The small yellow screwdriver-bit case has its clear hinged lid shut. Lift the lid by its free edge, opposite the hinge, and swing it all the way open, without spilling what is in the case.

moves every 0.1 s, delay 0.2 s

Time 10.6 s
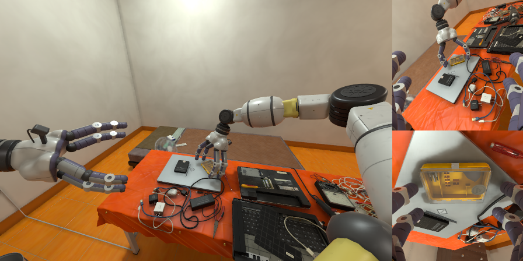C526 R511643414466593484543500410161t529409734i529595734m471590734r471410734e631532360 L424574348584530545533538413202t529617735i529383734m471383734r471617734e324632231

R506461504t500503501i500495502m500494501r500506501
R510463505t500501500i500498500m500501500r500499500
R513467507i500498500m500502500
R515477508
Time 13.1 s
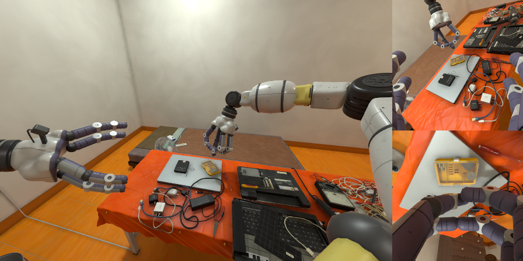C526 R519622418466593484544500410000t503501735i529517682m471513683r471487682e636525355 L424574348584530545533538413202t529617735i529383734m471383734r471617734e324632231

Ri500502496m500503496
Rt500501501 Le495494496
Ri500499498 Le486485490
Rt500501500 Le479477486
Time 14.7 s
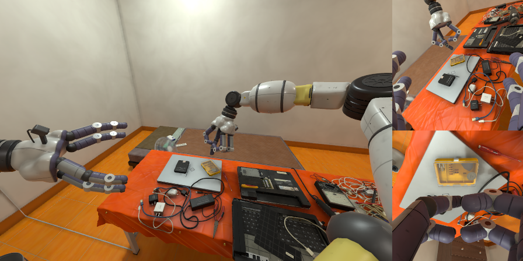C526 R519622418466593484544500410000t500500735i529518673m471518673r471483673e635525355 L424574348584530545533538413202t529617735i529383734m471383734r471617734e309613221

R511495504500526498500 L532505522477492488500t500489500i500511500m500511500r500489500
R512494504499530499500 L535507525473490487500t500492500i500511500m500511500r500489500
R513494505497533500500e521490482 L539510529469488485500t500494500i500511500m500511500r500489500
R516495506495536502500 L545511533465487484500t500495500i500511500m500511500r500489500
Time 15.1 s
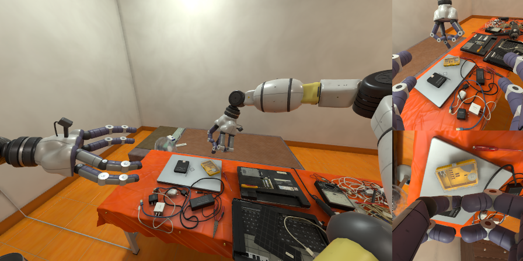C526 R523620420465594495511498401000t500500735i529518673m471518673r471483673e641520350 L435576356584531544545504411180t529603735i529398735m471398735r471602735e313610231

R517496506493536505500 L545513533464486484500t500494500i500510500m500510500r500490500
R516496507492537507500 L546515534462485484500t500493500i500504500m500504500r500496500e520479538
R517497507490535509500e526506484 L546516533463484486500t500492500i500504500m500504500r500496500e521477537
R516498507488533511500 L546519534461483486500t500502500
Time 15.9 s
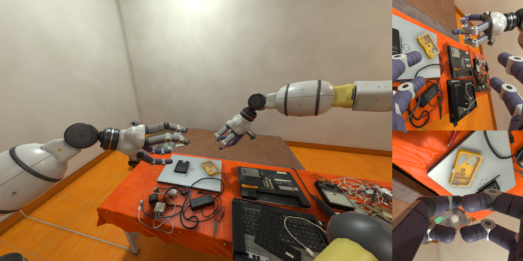C526 R537618427447585508426459447000t500500735i529518673m471518673r471483673e660523337 L475592385582543539547412498145t529588735i529418735m471418735r471583735e334596265

R517505509479520513500 L547529535460477490500
R518507510478516512500 L546533535460475491500
R517507510478512511500e502523508 L546534534461474493500
R516508509478509508500e494518513 L544536532463474494500
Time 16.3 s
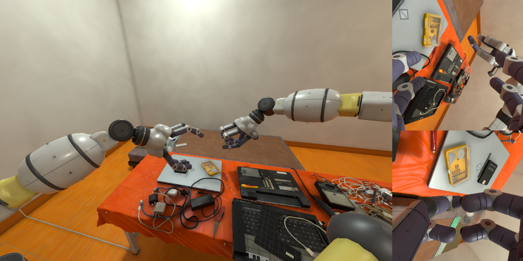C526 R543619430434575499426435485000t500500735i529518673m471518673r471483673e666532336 L494605399577553534525425561149t529588735i529413734m471413734r471587734e352588281

R514510509479506505500e487512516 L543537531465473495500
R512509509481504502500 L539536529469472496500
R511509508484502499500 L535535527472473498500
R509509507486500496500 L532534524476475499500
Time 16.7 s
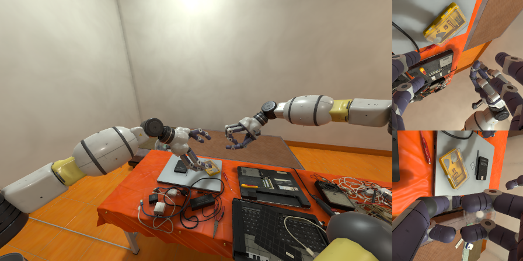C526 R549622433428568484430430513000t500500735i529518673m471518673r471483673e661537343 L511621411570565530490467594149t529588735i529413734m471413734r471587734e376581293

R507509506489499494500 L528530521480477500500
R505507505491500494500 L525527518483479500500
R505507503494500494500 L520523515487482501500
R503505502497499495500 L512514509493488501500
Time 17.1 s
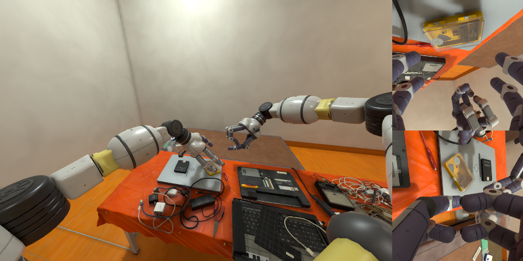C526 R553625435433569473426437524000t500500735i529518673m471518673r471483673e650536351 L522634419563573528462497593149t529588735i529413734m471413734r471587734e399578299

hold
hold
hold
R497507498500501500500 L505507503501501501500t500498499i500502500m500502500r500498500
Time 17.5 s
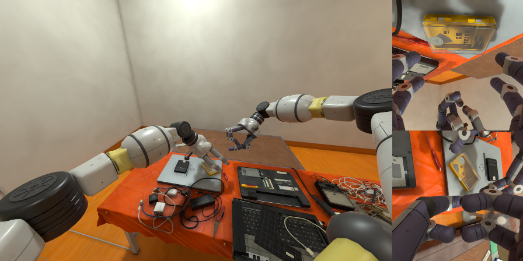C526 R553626435435571471424440524000t500500735i529518673m471518673r471483673e647536353 L524636421560574530455501589149t529588735i529413734m471413734r471587734e405577300

R494513496 L508511506500502500500
R493519495 L508510504t500498500
R492519495500501500500
R494512496
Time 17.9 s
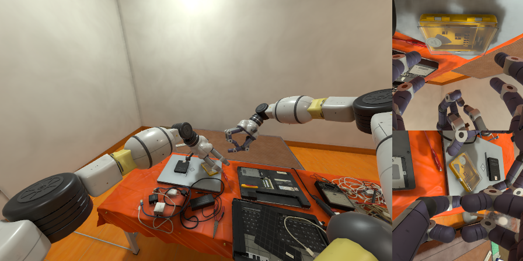C526 R551631434435571472424440525000t500500735i529518673m471518673r471483673e647536353 L526639422561574528457501590146t529586734i529414734m471414734r471586734e410579301

hold
hold
R500500500
L500501500
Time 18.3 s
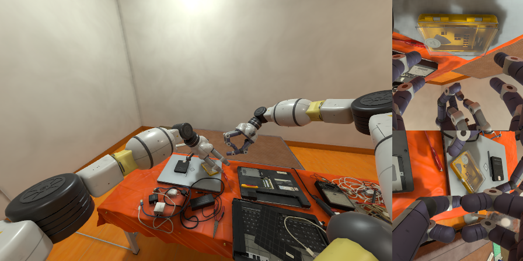C526 R550634433435571472424440526000t500500735i529518673m471518673r471483673e647537353 L527639422561574529457500590145t529585735i529414734m471414734r471586734e409579301

R499502499 L500505500501500499500
R498503498 L500509500502500497500
R497505498 L500512500502500496500
R496506498 L500512500502500496500
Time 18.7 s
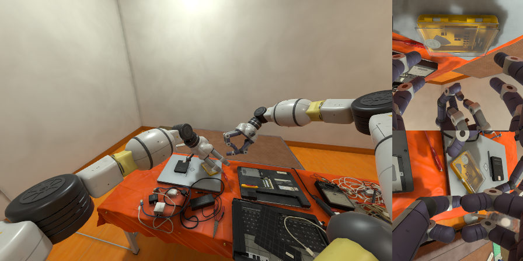C526 R549635433435571472424440526000t500500735i529518673m471518673r471483673e647537353 L527641423562572530457500590145t529585735i529414734m471414734r471586734e408581301

R497505498 L500509500501500497500
R497504498501500500500 L501506499
L501503499
hold
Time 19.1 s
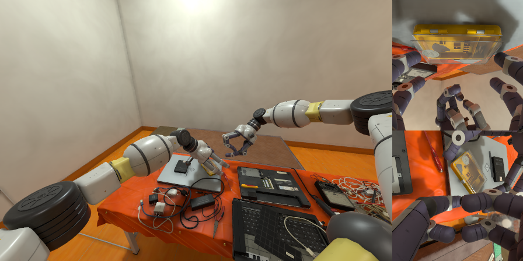C526 R548637432435571473424440525000t500500735i529518673m471518673r471483673e647538353 L527645422565570531457500590145t529585735i529414734m471414734r471586734e405586300

hold
hold
Lt500496500i500506500m500506500r500494500
Lt500490500i500512500m500513500r500488500
Lt500490500i500513500m500513500r500487500
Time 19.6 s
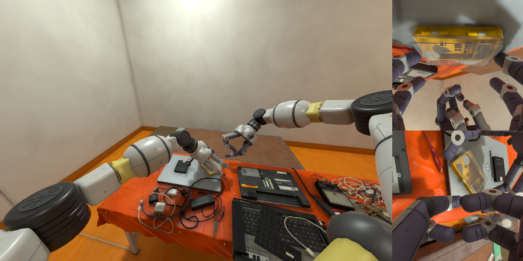C526 R548637432435571473424440525000t500500735i529518673m471518673r471483673e647538353 L527645422565570531457500590143t529585735i529416734m471416734r471584734e405586300

Lt500492500i500513500m500513500r500487500
Lt500495500i500512500m500512500r500488500
Lt500507500i500500501m500512500r500488500
Lt500501500i500506500m500505500r500495500
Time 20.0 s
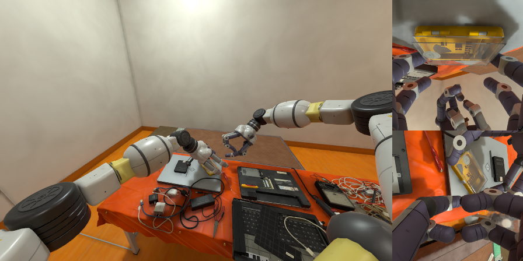C526 R548637432435571473424440525000t500500735i529518673m471518673r471483673e647538353 L527645422564570531457500590120t529575735i529429734m471432734r471568734e405586300

Lt500489500i500519499m500515499r500485499
Lt500473498i500537494m500530495r500470495
Lt500472498i500539494m500532494r500468494
Lt500468497i500544492m500525494r500475494
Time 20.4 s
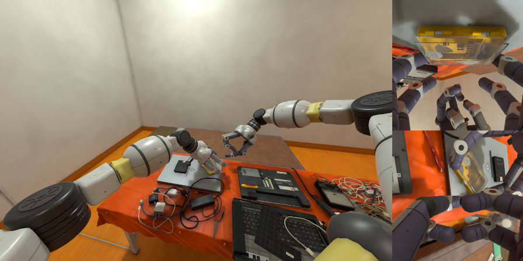C526 R548637432435571473424440525000t500500735i529518673m471518673r471483673e647538353 L527645422564570531457500590118t529576735i529432735m471451733r471549733e405586300

Lm500512497r500488497
Lt500469497i500543493m500504500r500496500
Lt500471497i500541493m500498501r500502501
Lt500473498i500538494m500494502r500505502
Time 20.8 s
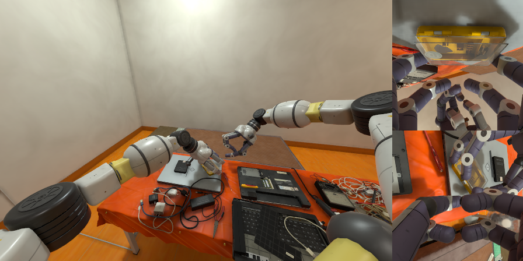C526 R548637432435571473424440525000t500500735i529518673m471518673r471483673e647538353 L527645422565570531457500590117t529575734i529432734m471474728r471526728e405586300

Lt500475498i500537495m500492503r500508503
Lm500487504r500513504
Lm500487503r500513503
Lm500487503r500513503
Lm500487502r500513502
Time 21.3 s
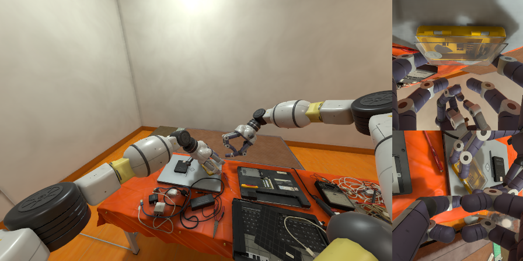C526 R548637432435571473424440525000t500500735i529518673m471518673r471483673e647538353 L527645422565570531457500590117t529575734i529432735m471461732r471539732e405586300

Lm500486502r500514502
Lm500486502r500514502
Lm500486501r500514501
Lm500486501r500514501
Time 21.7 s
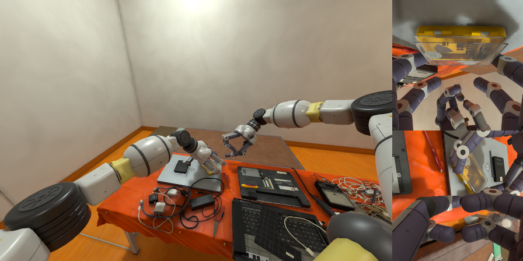C526 R548637432435571473424440525000t500500735i529518673m471518673r471483673e647538353 L527645422565570531457500590117t529575734i529432735m471444735r471556735e405586300

Lm500486500r500514500
Lm500486500r500514500
Lm500486499r500514499
hold
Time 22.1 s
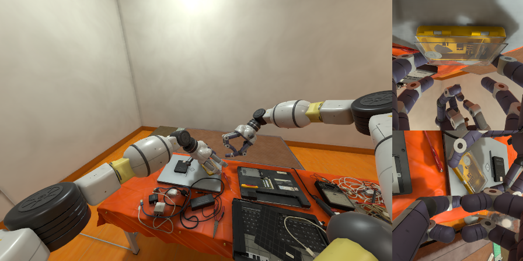C526 R548637432435571473424440525000t500500735i529518673m471518673r471483673e647538353 L527645422565570531457500590117t529575734i529432735m471427736r471573736e405586300

Lm500486499r500514499
Lm500491500r500509500
Lm500486498r500514498
Lm500487498r500513498
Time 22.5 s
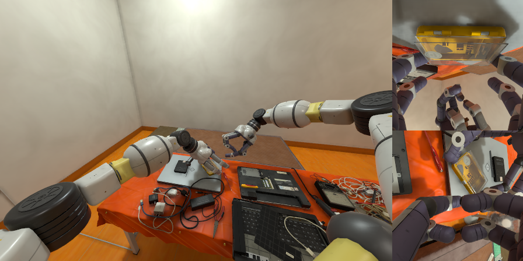C526 R548637432435571473424440525000t500500735i529518673m471518673r471483673e647538353 L527645422565570531457500590117t529575734i529432735m471414735r471587735e405586300

Lm500488498r500512498
Lm500492499r500508499
Lm500493499r500507499
Lm500494500r500506500
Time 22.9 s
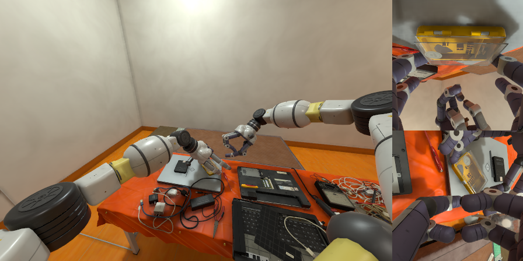C526 R548637432435571473424440525000t500500735i529518673m471518673r471483673e647538353 L527645422565570531457500590117t529575735i529432735m471398733r471602733e405586300

hold
hold
hold
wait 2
R494502497e501502500 L499498500502500497500
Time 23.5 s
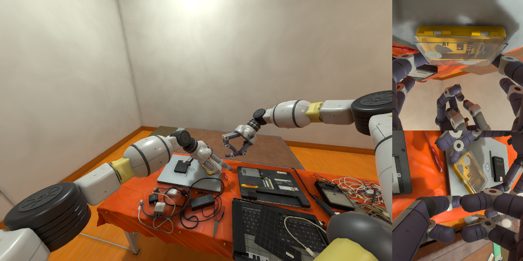C526 R548637432435571473424440525000t500500735i529518673m471518673r471483673e647538353 L527645422565570531457500590117t529575735i529432735m471392733r471608733e405586300

R488504495e500503501 L498496500504500493500
R482506493 L496495499505499490500
R480506492 L495494498505500489500
R481506492 L495492497506500488500
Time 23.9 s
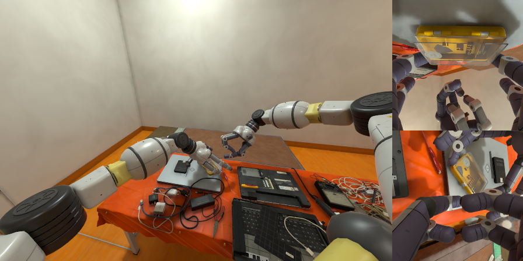C526 R542639430435571473424440525000t500500735i529518673m471518673r471483673e647538354 L527643422570562535456499590117t529575735i529432735m471392733r471608733e399590298

R484506493 L495493498506500487500
R486507494 L496495498505501488500
R487508494 L496496499504501490500
R489507495 L497498499
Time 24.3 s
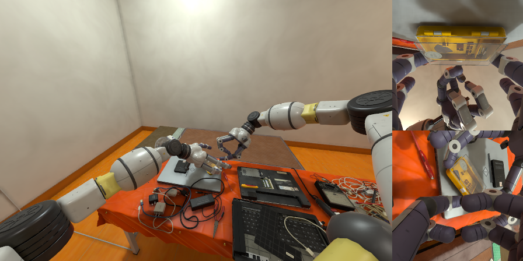C526 R535642427435571473424440525000t500500735i529518673m471518673r471483673e644537355 L525639421579547539457499590117t529575735i529432735m471392733r471608733e390601294

R493504496
R497502498 L501499500500500499500
R499501500 L501500500
hold
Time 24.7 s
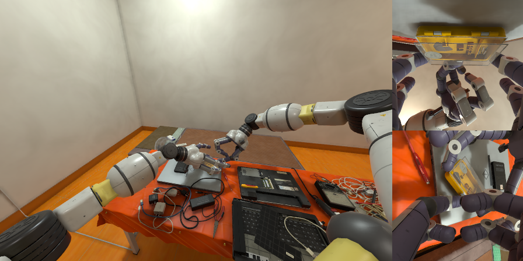C526 R533644426435571473424440525000t500500735i529518673m471518673r471483673e643538355 L525639421581544539457500590117t529575735i529432735m471392733r471608733e388606293

hold
R497500498
R495501497
R494502496
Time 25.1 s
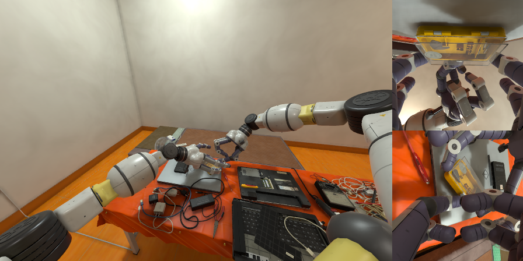C526 R532644425435571473424440525000t500500735i529518673m471518673r471483673e643538355 L525639421581544539456500590117t530575735i529432735m471392733r471608733e388606292

R495502498
R497501498
hold
hold
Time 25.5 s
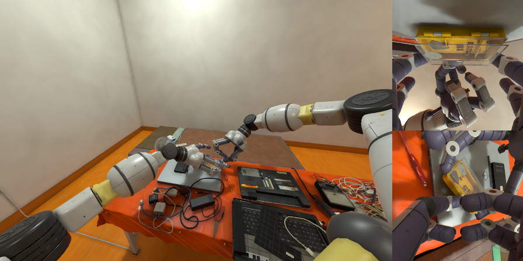C526 R531644425435571473424440525000t500500735i529518673m471518673r471483673e643537356 L524639421581544539456500590117t530575735i529432734m471392733r471608733e388606292

hold
R499498500
R500495500
R500493500
R499494499
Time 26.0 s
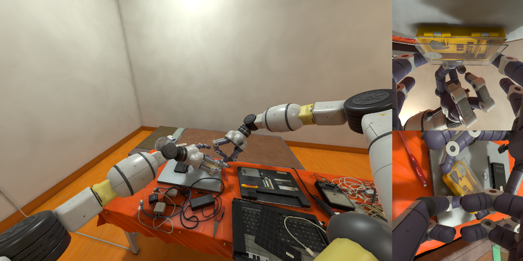C526 R531644425435571473424440525000t500500735i529518673m471518673r471483673e643537355 L524639421581544539456500590117t530575735i529432735m471392733r471608733e388605292

R499495500
R500495500t501501499
R501494500t501502499
R502493500
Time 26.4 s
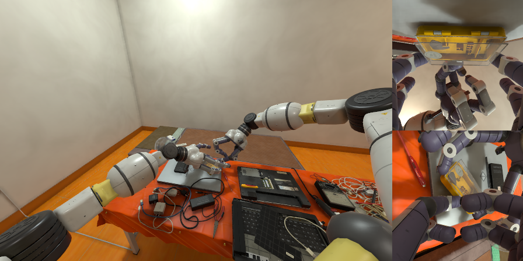C526 R531641425435571473424440525000t500498736i529518673m471518673r471483673e643536355 L525638421581544539457500590117t529575735i529432734m471392733r471608733e388606292

R502493501t501505498e502500499
R501494501e503502499
R500495501t501508497
R500494500
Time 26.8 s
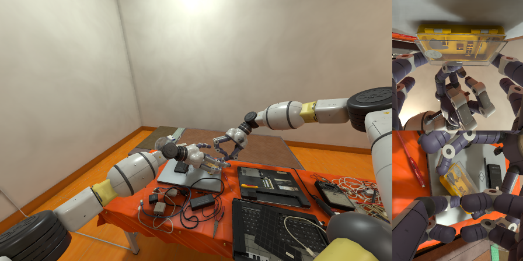C526 R531640425435571473424440525000t500496736i529518673m471518673r471483673e644536355 L525638421581544539457500590117t529575735i529432734m471392733r471608733e388605293

R500494500t501510496
hold
Rt502512495
Rt502513494
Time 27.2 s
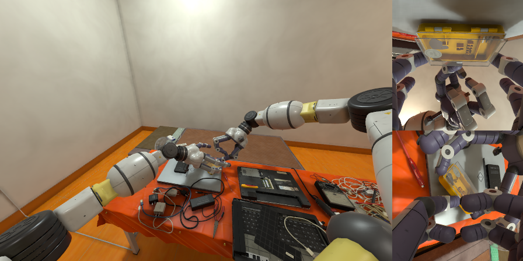C526 R531639425435571473424440525000t500495737i529518673m471518673r471483673e644535354 L525637421581543539457500590117t529575735i529432734m471392733r471608733e388605293

Rt502514494
R500495500t502515493
R500494500t502515493
Rt502516493
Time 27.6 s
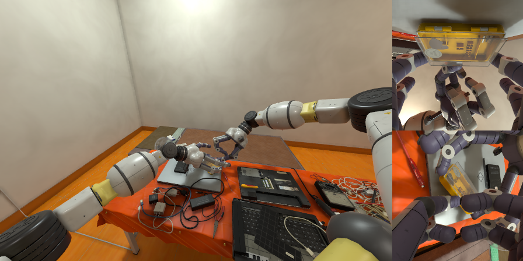C526 R531639424435571473424440525000t500498735i529518673m471518673r471483673e644535354 L525637421581544539456500590117t529575735i529432734m471392733r471608733e388605292

Rt500501500
Rt499492504
Rt499491504
Rt499494503
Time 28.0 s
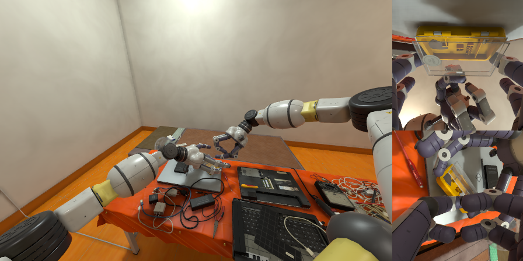C526 R531637425435571473424440525000t501504733i529518673m471518673r471483673e644535354 L525639421581544539457500590117t529575735i529432735m471392733r471608733e388606292

hold
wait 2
R500501500
hold
hold
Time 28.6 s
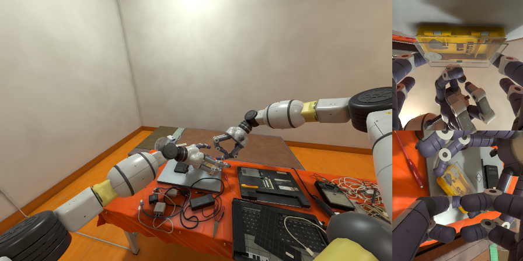C526 R531638425435571473424440525000t500500735i529518673m471518673r471483673e644535354 L525639421581544539456500590117t529575735i529432735m471392733r471608733e388606292

hold
R504507498500500499500 L501501500500500502500
R507513495501500498500 L502502501499500504500
R507514492501500498500 L504502502498500505500
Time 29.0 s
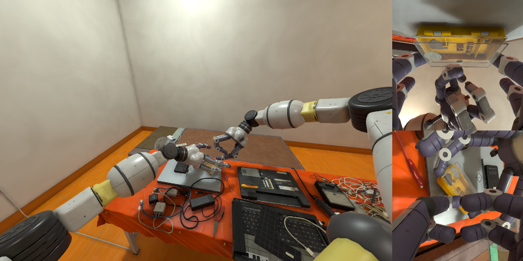C526 R532640424436572473423441525000t500500735i529518673m471518673r471483673e644535354 L525639421580545539456500590117t529575735i529432735m471392733r471608733e389605293

R504508491 L503501502498500505500
R502505493 L502502501498500504500
R500503496500500499500
R497501498
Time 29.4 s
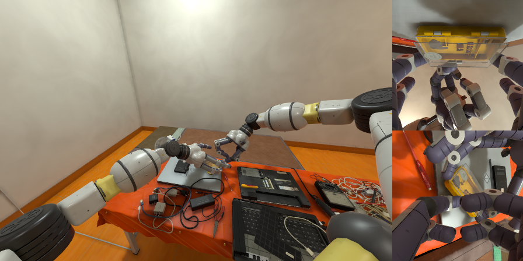C526 R533643421437573474423441525000t500500735i529518673m471518673r471483673e646535353 L526640422577551537457500590117t529575735i529432735m471392733r471608733e391600295

R496498498
R496498498 L500499501500500501500
R497498498500500501500 L501500501
R497498498499500502500 L503501501500500502500
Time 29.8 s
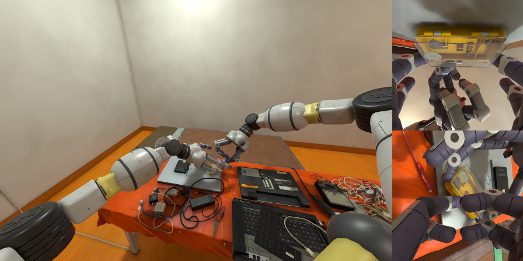C526 R532643420437573474422442525000t499499735i529518673m471518673r471483673e646534353 L526640422577552537457500590117t530575735i529432734m471392733r471608733e392599295

R497498498498500503500 L504502501499499503500
R498498499498500504500t502502499 L505503502498499505500
R499498499498500505500 L506504503497500507500
R501499500498500505500 L506505503496500508500
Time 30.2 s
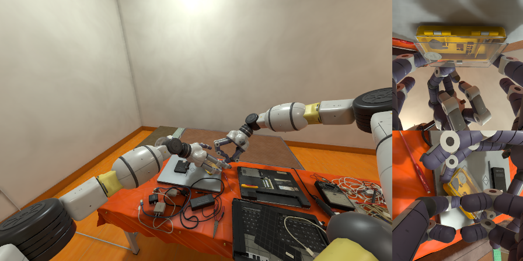C526 R532642420434570473425439526000t500500735i529518673m471518673r471483673e647536353 L527642422574557536456500590117t530575735i529432735m471392733r471608733e394596296

R501500500498500505500 L505506502496500509500
R501501500498500505500t499500500 L505505502496499509500
R502501501498500504500 L504504502497499508500
L503502501
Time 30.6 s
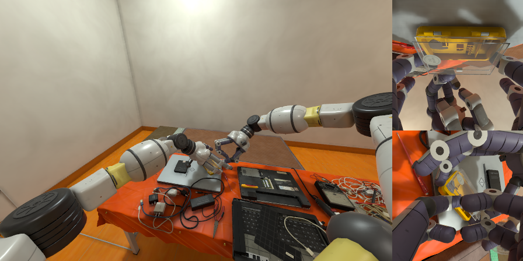C526 R532641420430565471429435527000t500500734i529518673m471518673r471483673e649540353 L528644423567567532457500590117t530575735i529432734m471392733r471608733e403588299

L501502500500500502500
Rt500500501
hold
hold
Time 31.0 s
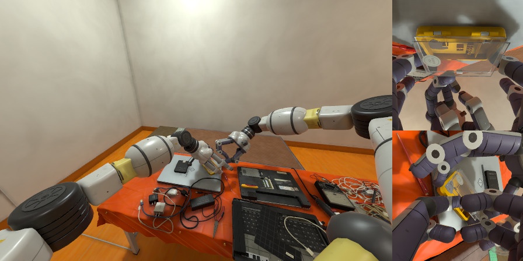C526 R532641420429564470430435528000t500500735i529518673m471518673r471483673e649541353 L528645423565570531457500590117t530575735i529432734m471392733r471608733e407586300

hold
L500500501500500500500t500487500i500519499m500497500r500503500
R499499500 Lt500501500i500501500m500501500r500499500
Rt501500500 L500499500t500501500i500499500m500501500r500499500
Lm500504500r500496500
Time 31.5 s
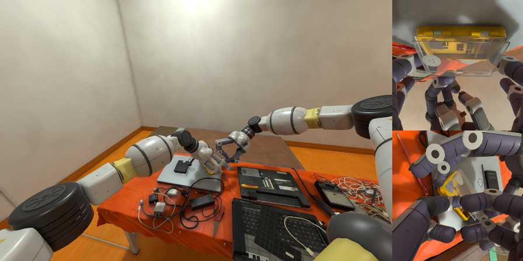C526 R532641420429564470430435528000t500500735i529518673m471518673r471483673e649541353 L528645423565570531457500590119t530576735i529432735m471390733r471610733e407586300

R500499499 L497495498m500505500r500495500
R499497499t500499499 L492491496m500508500r500492500
R498495499 L484485493500500501500m500509500r500491500
R497493499 L477481490499500502500m500509500r500491500
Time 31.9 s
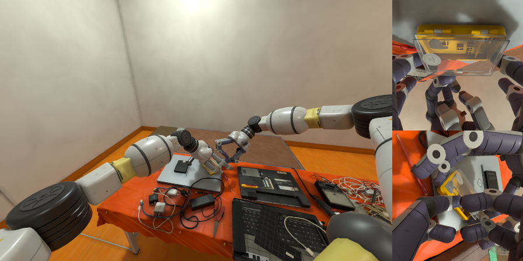C526 R532640420429564470430435528000t500500734i529518673m471518673r471483673e649541353 L526642422564570532456499590122t530578735i529430735m471399733r471601733e404585300

R496491498 L471478487498500503500
R493488497t500500501 L468478485497501505500
R491487496e502496497 L468481485495501507500
R490487495 L471484487494502509500t500498500i500502500
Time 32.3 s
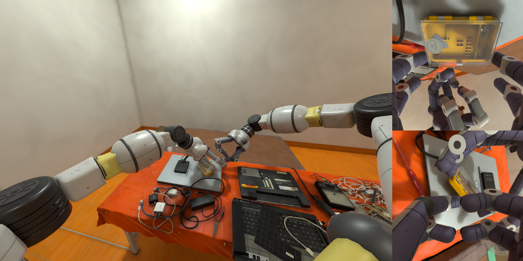C526 R530636419429564470430435528000t500499735i529518673m471518673r471483673e649539352 L514634417560574532455498589121t530577735i529430735m471406733r471594733e392577298

R490489495 L476488490494501509500t500507500i500492500m500502501r500498501
R489490495 L481491492495501508500t500510500i500480500m500503501r500497501
R491492495 L485495494495501507500t500510500m500503501r500497501
R493494496 L490498496497501505500t500506500i500488500
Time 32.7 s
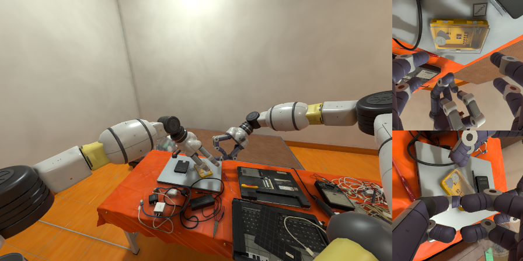C526 R526632417429564470429435528000t500500735i529518673m471518673r471483673e649536352 L505629413552581527456499590134t530583735i529422735m471408734r471592734e388568297

R495496498 L495499498m500502501
R497499499 L498500499499500501500t500502500
hold
Lr500499501
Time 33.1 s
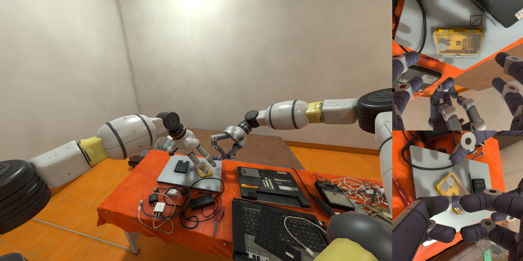C526 R524630416429564470429435528000t500500735i529518673m471518673r471483673e648535352 L502629411549584524456500590152t530589735i529411735m471410735r471591734e389565297

hold
hold
Lr500499500
R500499500
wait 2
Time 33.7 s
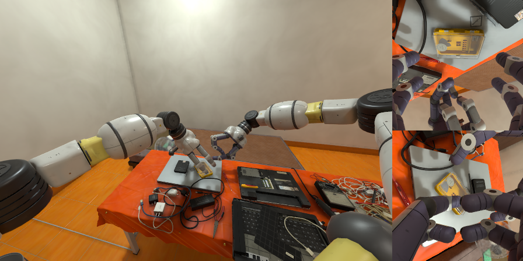C526 R524630416429564470430435528000t500500735i529518673m471518673r471483673e648535352 L502629411549584524456500590153t530589735i529411735m471410735r471590735e389565298

hold
Lt500487501i500510501m500494500r500507500
Lt500479502i500514501r500506500
Lt500479501i500514501m500494500r500506500
Lt500479500i500514500m500495500r500505500
